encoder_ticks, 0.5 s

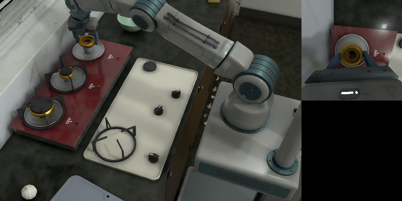R joints 8 68 -17 45 7 64 -117, 750 -208 123, 3 -18 -98, -98 -19 0, 70. Torso joints 596. Camera 100 828 1067, 22 -64 -74, -94 -34 1
2137,2821,1857,2560,2126,2775,714,70,596

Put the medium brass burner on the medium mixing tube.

2137,2830,1859,2559,2125,2767,716,60,596
